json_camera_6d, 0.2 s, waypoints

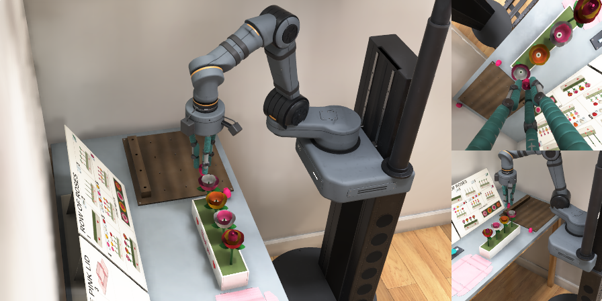R -61 39 1708, -5 77 64, 26 63 -73, 22. Base. Camera 1332, 5 -77 -63
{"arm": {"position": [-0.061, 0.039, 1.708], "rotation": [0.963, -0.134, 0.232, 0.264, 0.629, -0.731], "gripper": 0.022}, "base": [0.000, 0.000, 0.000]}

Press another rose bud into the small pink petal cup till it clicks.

{"arm": {"position": [-0.038, 0.080, 1.669], "rotation": [0.963, -0.135, 0.233, 0.265, 0.624, -0.735], "gripper": 0.016}, "base": [0.000, 0.000, 0.000]}
